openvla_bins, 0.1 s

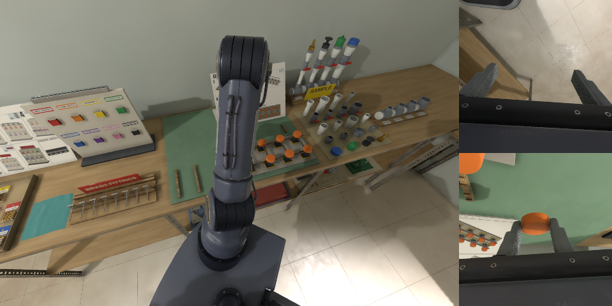R -28 -82 850, -33 12 94, -80 48 -35, 40. L -463 494 239, 0 58 81, -41 74 -53, 110. Base. Head -66 54. Camera 745, 0 -58 -81

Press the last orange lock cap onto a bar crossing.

141 140 120 128 128 128 71 128 128 128 128 128 128 255 128 128 128 128 128
